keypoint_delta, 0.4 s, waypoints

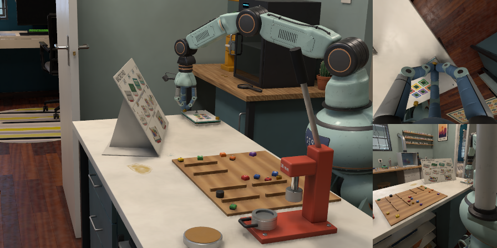R 7 545 2286, 0 100 0, 74 0 67, 3, tips 0 -10 146, 8 6 146, -8 4 146. Base. Camera 590, 1 26 96, 100 -2 0

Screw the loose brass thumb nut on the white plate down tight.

R499506500493500522512500477t500499500i500500501m496501502 B500500500
